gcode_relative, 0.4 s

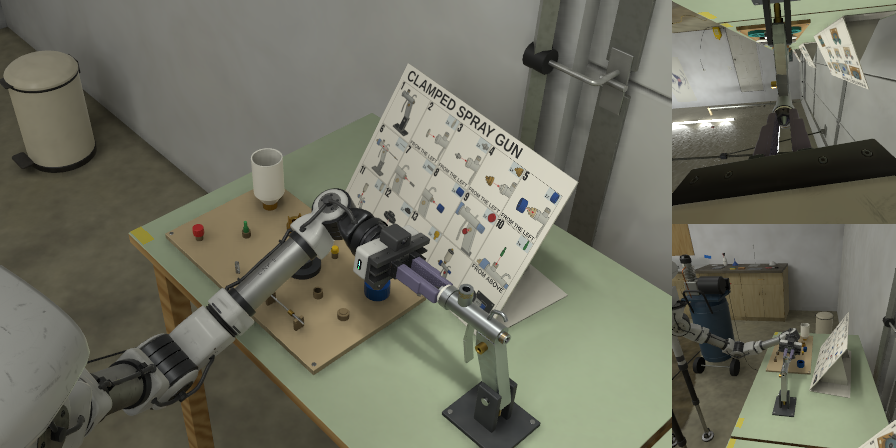R 775 -238 167, -26 -96 0, 95 -26 -15, 16. Base. Camera -17 -603 1030, 63 43 -65, 56 -83 -1

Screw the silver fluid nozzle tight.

G91 G1 X0.0 Y0.0 Z0.0 A-1.3 B-5.6 C0.1 S10.4
